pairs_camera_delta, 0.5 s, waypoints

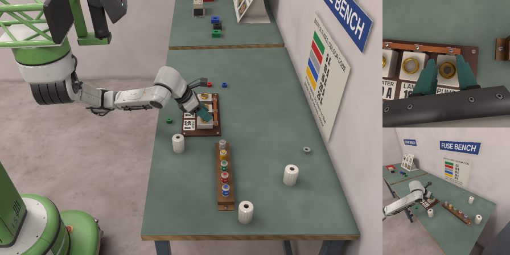R 55 -50 1299, 61 49 62, 25 63 -74, 36. Base. Camera 871, -4 -76 -65

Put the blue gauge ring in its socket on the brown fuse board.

position x=+14 y=-53 z=+12 rotation rx=+0.6 ry=-0.7 rz=-3.6 grip=+4 | base forward=+0 left=+0 turn_left=+0.0
